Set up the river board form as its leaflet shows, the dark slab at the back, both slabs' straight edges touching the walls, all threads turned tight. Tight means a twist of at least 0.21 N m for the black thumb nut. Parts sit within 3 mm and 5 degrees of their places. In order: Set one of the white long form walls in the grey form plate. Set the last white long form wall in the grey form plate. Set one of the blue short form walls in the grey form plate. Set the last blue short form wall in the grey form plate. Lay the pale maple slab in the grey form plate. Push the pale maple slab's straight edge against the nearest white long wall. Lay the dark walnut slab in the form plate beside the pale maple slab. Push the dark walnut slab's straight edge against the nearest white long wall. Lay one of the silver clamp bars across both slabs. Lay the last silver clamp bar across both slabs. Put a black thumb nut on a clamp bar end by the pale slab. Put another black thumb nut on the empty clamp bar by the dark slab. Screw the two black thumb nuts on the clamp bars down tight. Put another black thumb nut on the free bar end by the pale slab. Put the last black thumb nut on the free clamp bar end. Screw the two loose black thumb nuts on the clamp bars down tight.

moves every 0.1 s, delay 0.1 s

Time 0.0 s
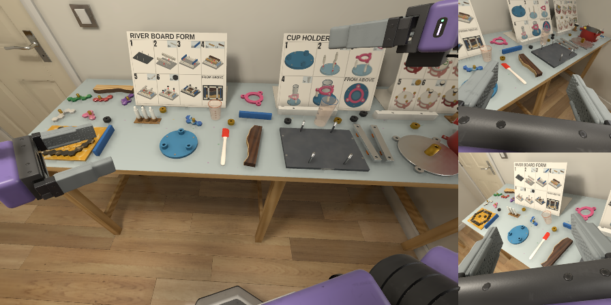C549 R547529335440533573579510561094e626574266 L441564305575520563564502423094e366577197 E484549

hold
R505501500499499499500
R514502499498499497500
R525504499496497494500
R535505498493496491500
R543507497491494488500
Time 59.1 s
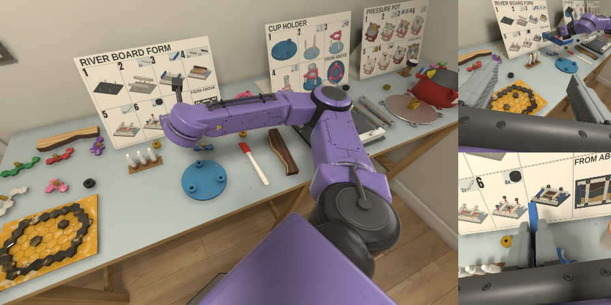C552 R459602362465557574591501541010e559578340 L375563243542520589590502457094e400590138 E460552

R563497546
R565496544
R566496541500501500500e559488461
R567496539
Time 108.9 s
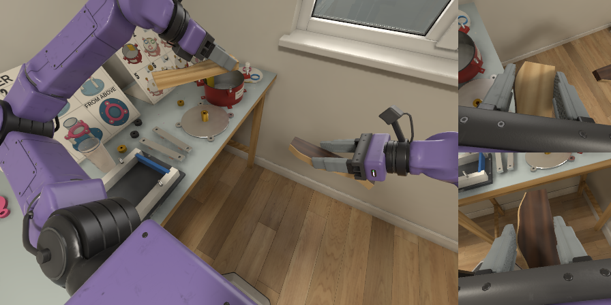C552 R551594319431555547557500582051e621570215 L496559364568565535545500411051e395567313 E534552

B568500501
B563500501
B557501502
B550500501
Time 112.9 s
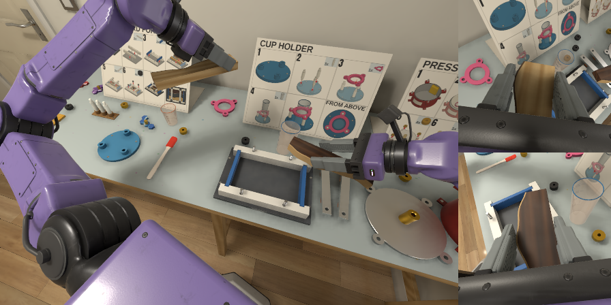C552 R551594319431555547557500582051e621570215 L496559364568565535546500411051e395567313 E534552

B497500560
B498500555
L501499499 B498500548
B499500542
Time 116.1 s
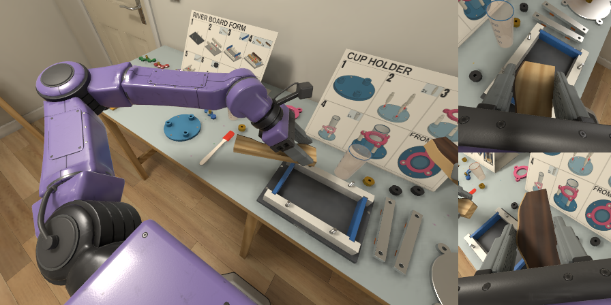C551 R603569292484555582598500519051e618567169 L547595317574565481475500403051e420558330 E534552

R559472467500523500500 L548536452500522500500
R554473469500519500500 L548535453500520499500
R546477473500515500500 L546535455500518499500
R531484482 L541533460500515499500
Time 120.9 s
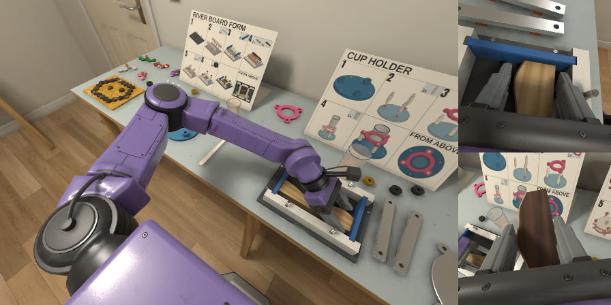C552 R626558279508554584600500490051e614569161 L574630291562565455441500419057e461573337 E534552

L500496500
L500489500
L500481500
L500476500
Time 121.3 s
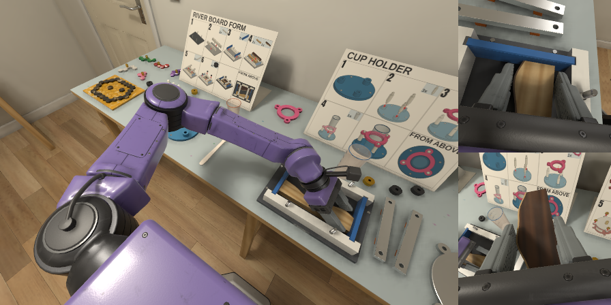C551 R626558279508554584600500490051e614569161 L574629291562565455441500419056e461573337 E534552

L496477501499500500500
L490484503497500502500
L481491505494500504500
L474496507491500506500
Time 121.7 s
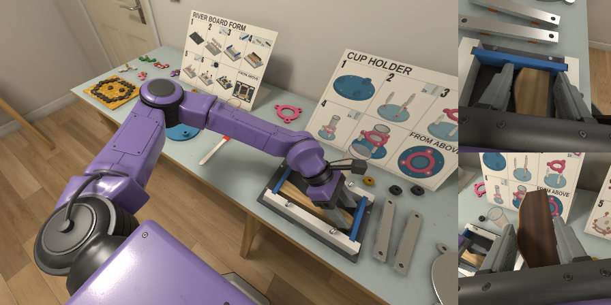C551 R626558279508554584600500490051e614569161 L573622291562564455441499419056e459570338 E534552

L468498508488501508538
L466499509487501509500
L467499508487501509500
R500500500499501500500 L470500508489500508500
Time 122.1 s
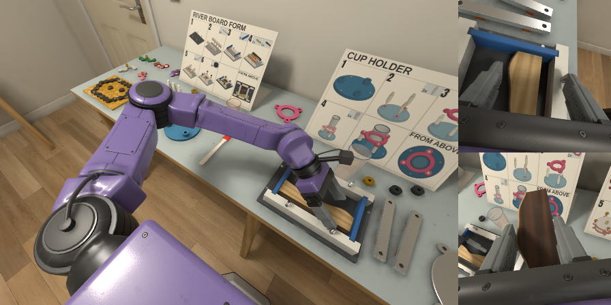C551 R626558279508554584600500490051e614569161 L565621294557564448442487420094e452572338 E534552

L477502506492500506500
L486508504
L491512499
L491513494
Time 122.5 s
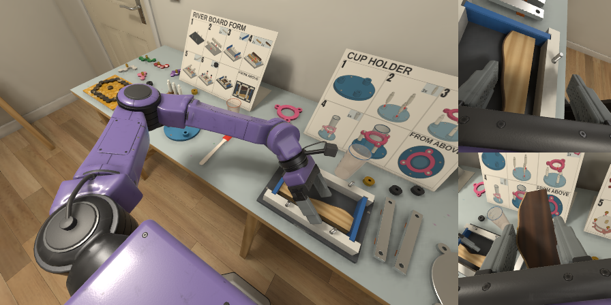C551 R626558279508555583599500490051e615569161 L557622296553562442443475421094e446574338 E534552

L490509490
L489505488
R499499499 L489502488
L490501490
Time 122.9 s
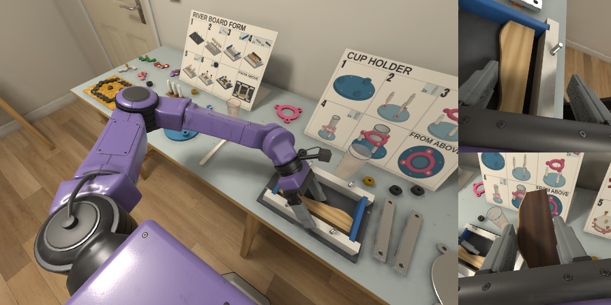C552 R626558279508555583599500490051e615569161 L555625294552562442443474422094e444576338 E534552

L493500492
hold
hold
hold
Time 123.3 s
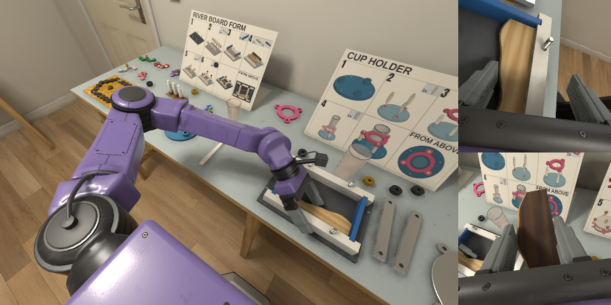C551 R626558279509555583599500490051e615569161 L552625291553562442443475422094e442575338 E534552

hold
hold
L501499502
R497501501501499500500 L503498505
R488509507501497500500 L504490505
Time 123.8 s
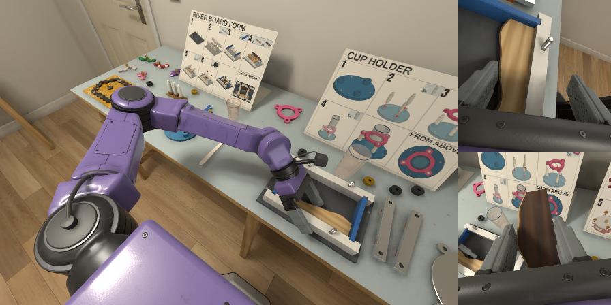C552 R626558279509555583599500490051e615569161 L552625291552562442443475422094e442575338 E534552

R476519514500493500500 L503481505
R463530522500488500500 L499470506500498500500
R452538527500484500500 L494462510500496499500
R446542529500480500500 L486456520501492498500
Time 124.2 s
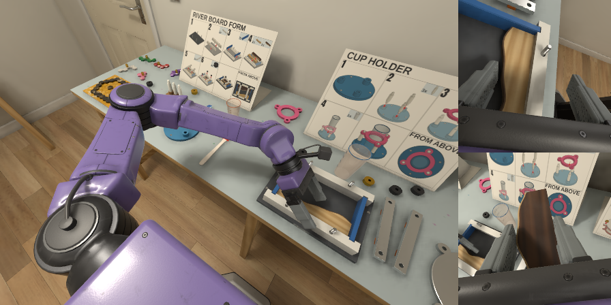C551 R619563283503555584600500497051e615569161 L553620293553562442444474421094e442574338 E534552

R443544530500477500500 L478453529502488498500
R443544530500475500500 L471454539503484497500
R444544529500474500500 L467455545503481497500
R445543528500473500500 L465458549504479496500
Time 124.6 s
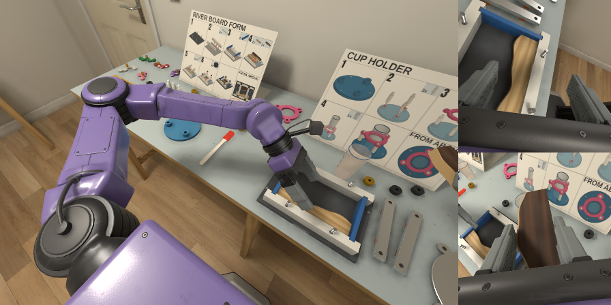C551 R603576292484555582598500519051e617569166 L547606301561562450453477414094e432569336 E534552

R446541527500473500500e513501536 L464460551504477496500
R447541526500473500500e513505540 L464462551505476496500
R447541526500473501500e512507545 L464463550505475497500
R446542526501473501500 L465463549505475497500
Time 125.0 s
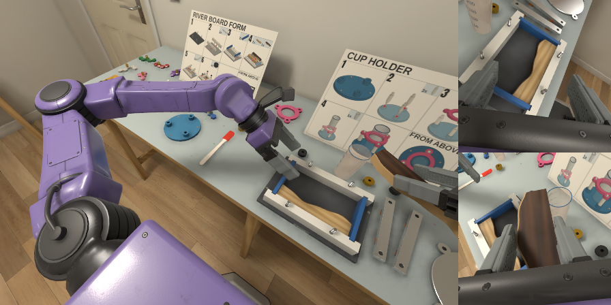C551 R587589301462555574589500545051e621568176 L536595316573561469474483405094e414566329 E534552

R446543527501473501500 L465464549505475497500
R446544527501475500500 L464464549505475498500
R447544527500477500500 L464464550506475498500
R453542524500481500500 L462463551506475499500
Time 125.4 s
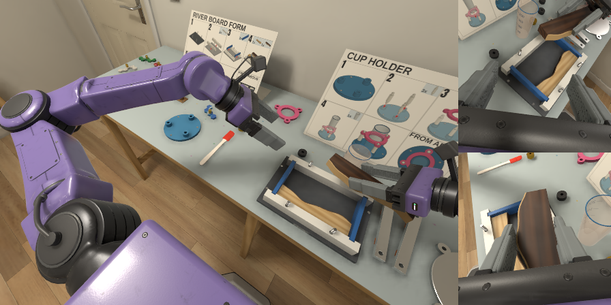C551 R572602309443555562574500568051e624571191 L526584331580560492498488401094e402567320 E534552

R460538520500484500500 L461462551506475499500
R469533515500489500500 L460461552506476499500
R478529511500492500500 L460461552506477500500
R486525507 L460462551506479500500
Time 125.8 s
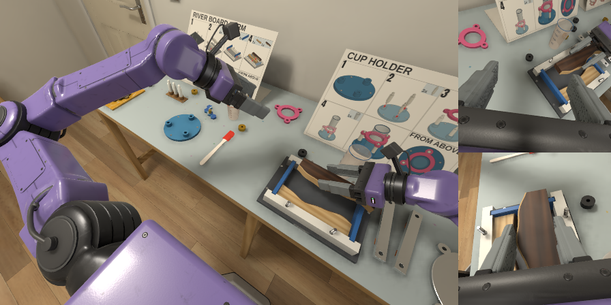C552 R560613315434555551562501579051e623576206 L514573346580559515523494403094e396569314 E534552

R493521503 L461463549505481500500
R497515501 L465466544504485500500
L470471537503488500500
L479480525
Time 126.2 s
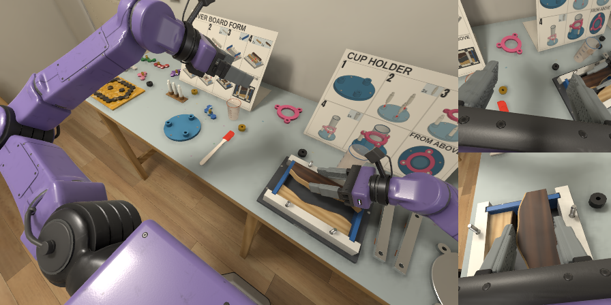C552 R557619316433555550560501580051e622579210 L503562360575557533541499409094e394569312 E534552

L488489514
hold
hold
hold
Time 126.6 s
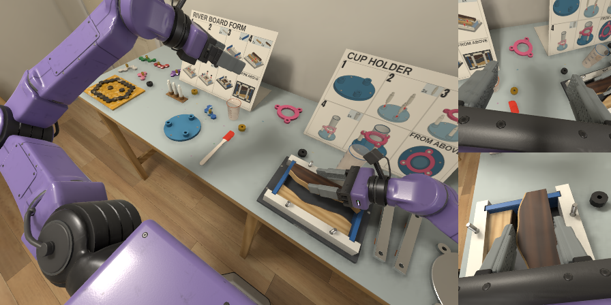C552 R557620316433555550560501580051e622579210 L499558365574557537545500411094e394569312 E534552

hold
R501500500
R502501501
R502502501
hold
R501503500
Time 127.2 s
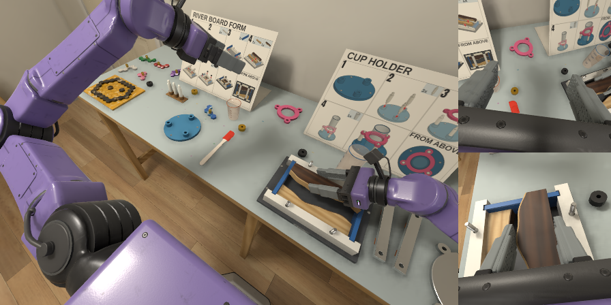C552 R558620316433555550560501580051e622580210 L499558365573557537545500411094e394569312 E534552

R500505500
R500506499
R500506499
hold
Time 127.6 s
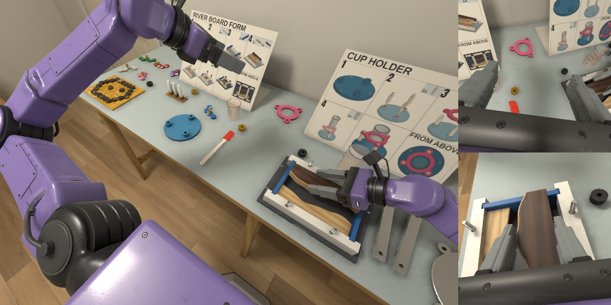C552 R558622316433555550560501580051e622580210 L499558365573557537545500411094e394569312 E534552

R500503500
R500501500
hold
hold
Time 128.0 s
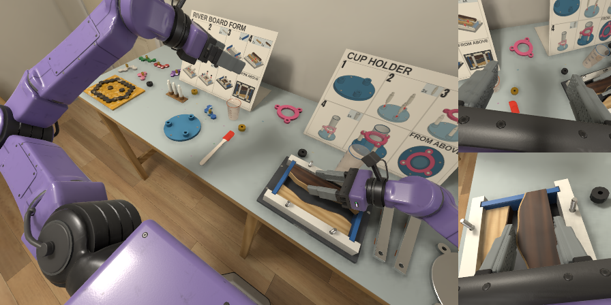C552 R558623316433555550560501580051e622581210 L499558365573557537545500411094e394569312 E534552

R500505500
R500510500
R500514500
R500514500
R500512499
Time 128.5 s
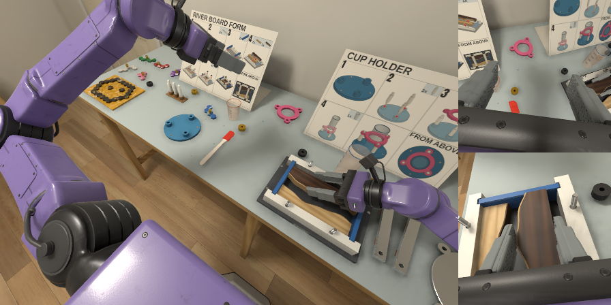C552 R558625316433555550560501580051e622582211 L499558365573557537545500411094e394569312 E534552

R500510499
R500507499
hold
hold
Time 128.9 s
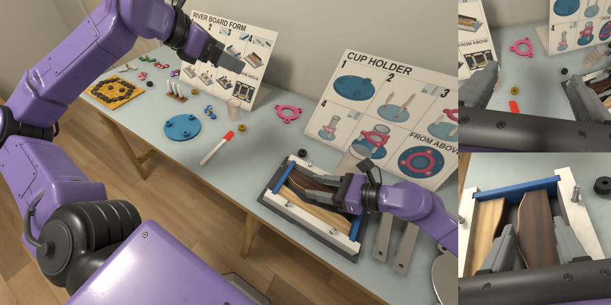C551 R558628316433555550560501580051e622583211 L499558365573557537545500411094e394569312 E534552

R500501500
hold
R500501500500500500500
R500501500500500500510
R500501500500500500506
hold
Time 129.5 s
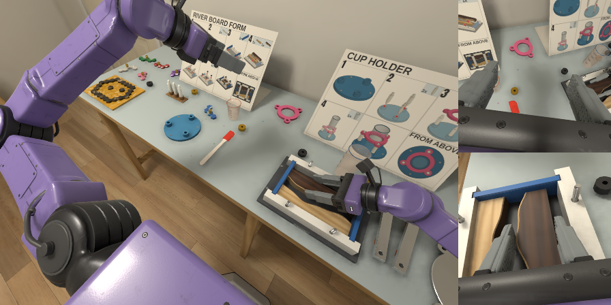C551 R558629316433555550560500580060e622583211 L499558365573557537545500411094e394569312 E534552

hold
R500498500
R500492500
R500485500
R500478500
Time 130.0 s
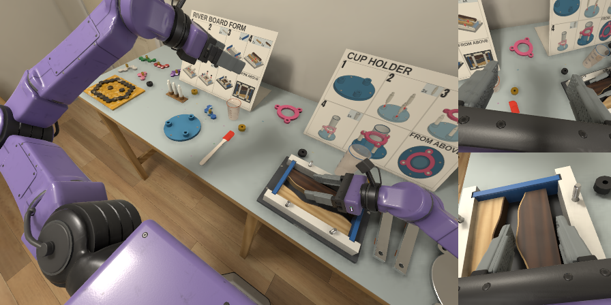C551 R558629316433555550560500580057e622583211 L499558365573557537545500411094e394569312 E534552

R501476500501500499537
R505481500504500494500
R509489501509500488500
R513497501512500483500
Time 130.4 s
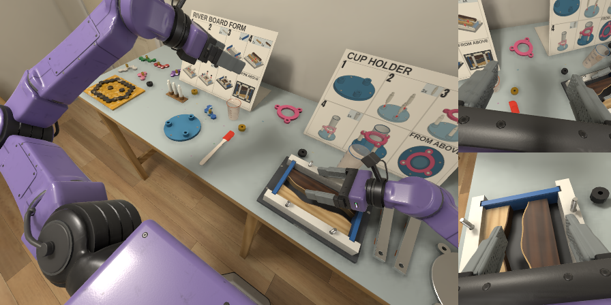C551 R558622316434555550560499580093e622580210 L499558365573557537545500411094e394569312 E534552

R514501501514500481500
R511506500511500485500
R507511501
R507512505
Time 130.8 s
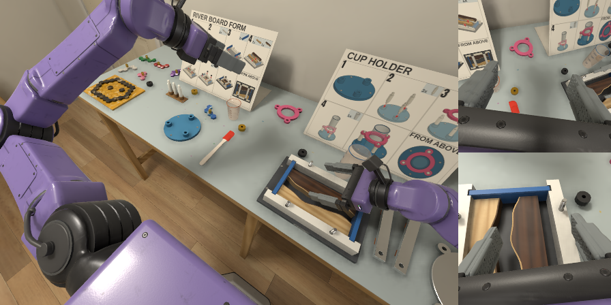C551 R562622316444559558558479579094e623577207 L499558365573557537545500411094e394569312 E534552

R509511509
R511507512
R511504512
R510502511
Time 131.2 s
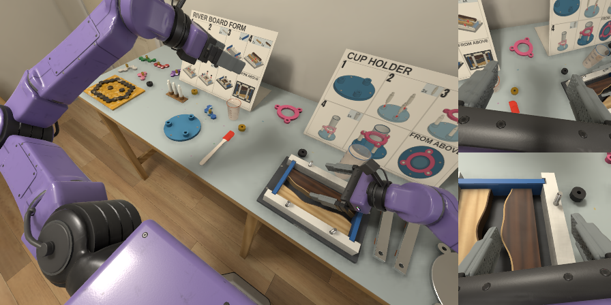C552 R564625318445560559557475578094e623578208 L499558365573557537545500411094e394569312 E534552

R508501509
R505500506
hold
hold
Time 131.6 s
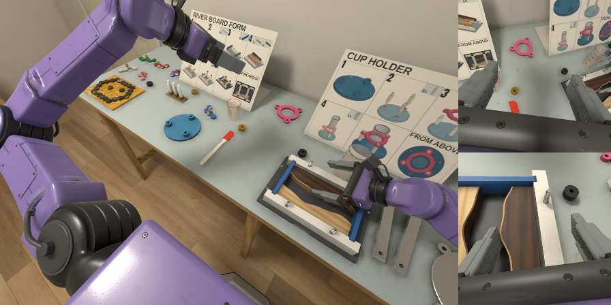C551 R567625321445560559557475578094e622579210 L499558365573557537545500411094e394569312 E534552

hold
hold
R498499497
R496498494
R496490494
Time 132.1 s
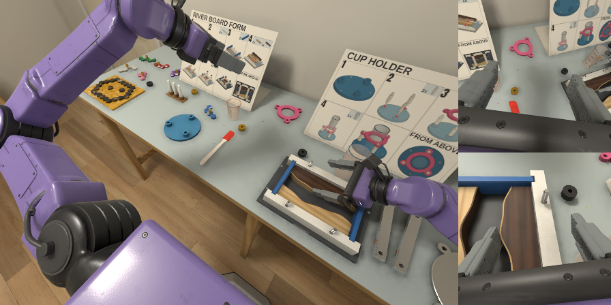C551 R567625322446560559557475578094e622579210 L499558365573557537545500411094e394569312 E534552

R497480496
R499466498
R500455499
R500443500
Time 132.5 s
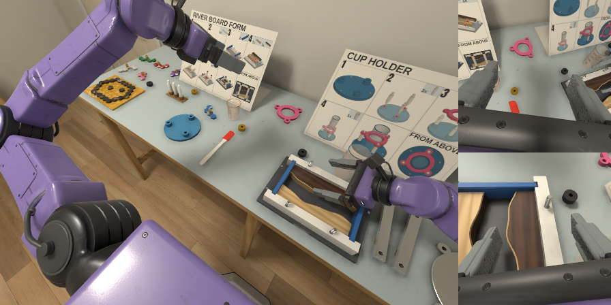C551 R566621320446560559557474578094e623577209 L499558365573557537545500411094e394569312 E534552

R500436500
R499434500
R499439500
R499457500
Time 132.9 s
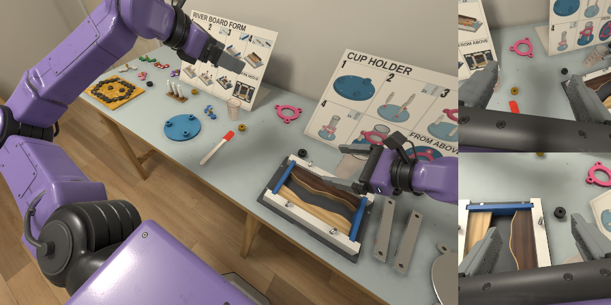C551 R566603320446560559557474578094e623570208 L499558365573557537545500411094e394569312 E534552

R500475500
hold
hold
hold
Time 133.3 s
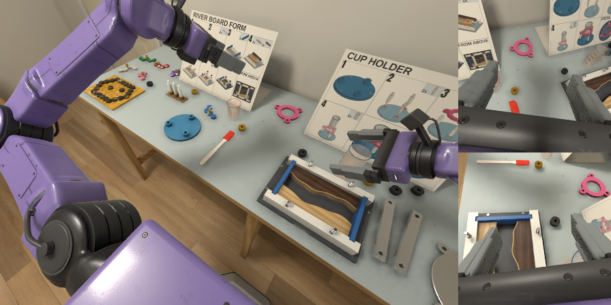C551 R566593320446560559557475578094e622566208 L499558365573557537545500411094e394569312 E534552

hold
B499500500
B492500500
B478500501
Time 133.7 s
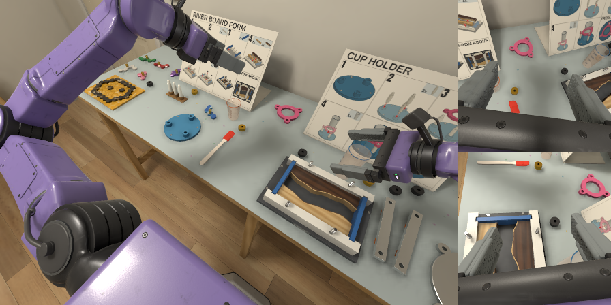C552 R566593320446560559557475578094e622566208 L499558365573557537545500411094e394569312 E534552

B462500501
B449500500
B441500500
B438500500
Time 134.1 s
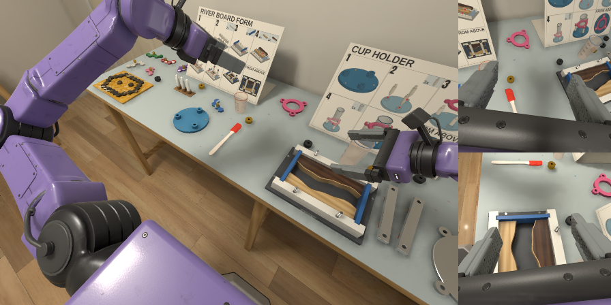C552 R566593320445560559557475578094e624566211 L499558365573557537545500411094e395569314 E534552

R500500500 B442500500
B451500500
B464500500
B480500501
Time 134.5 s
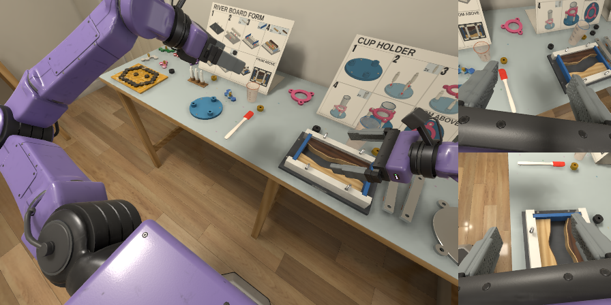C551 R566592320446560559557474578094e623566209 L499558365574557537545500411094e394569313 E534552

hold
hold
hold
hold
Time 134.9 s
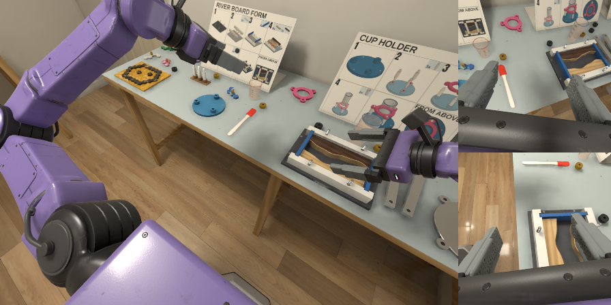C552 R566593320446560559557475578094e622566208 L499558365573557537545500411094e393569311 E534552

hold
R514504499500506501460
R531510501499513502460
R544515502498520503460
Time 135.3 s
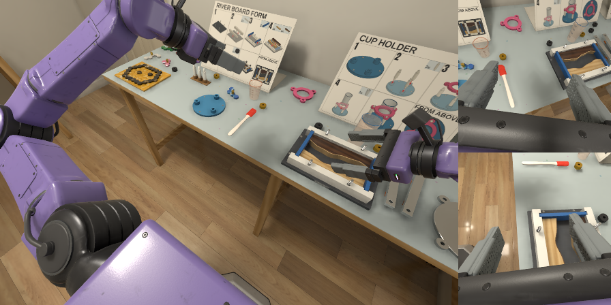C551 R567593320447559560559475577073e623566208 L499558365573557537545500411094e394569312 E534552

R547515501498524503484
R545514500498525504500
R543513501499526504500
R541513501499526504500
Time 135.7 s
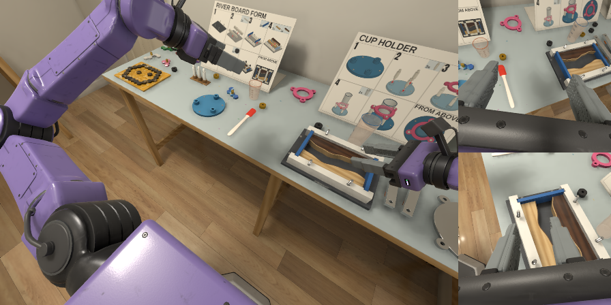C551 R580597321460559570576479562042e623566202 L499558365573557537545500411094e394569312 E534552

R540512501499527504500
R539511500499527504500
R537511500500527504500
R536511500500527504500
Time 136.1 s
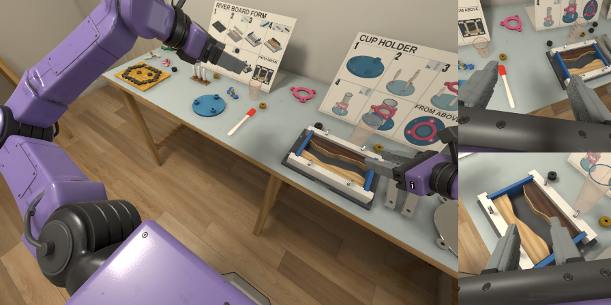C551 R592601321478559578590483539042e623566197 L499558365573557537545500411094e394569312 E534552

R536511500500527504500
R536510500500527504500
R536510499501527504500
R536510499501527504500
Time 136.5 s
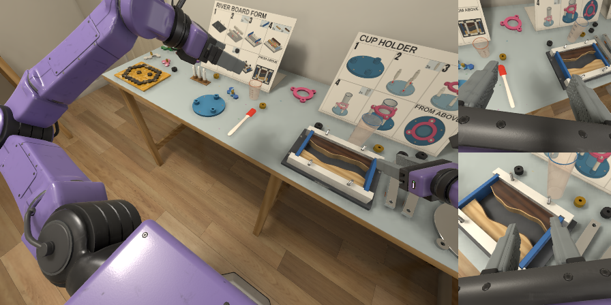C552 R603604321497558581598487513042e623566194 L499558365573557537545500411094e394569312 E534552

R536510499502527504500
R537510498502527504500
R537510498502527504500
R538511498502527503500
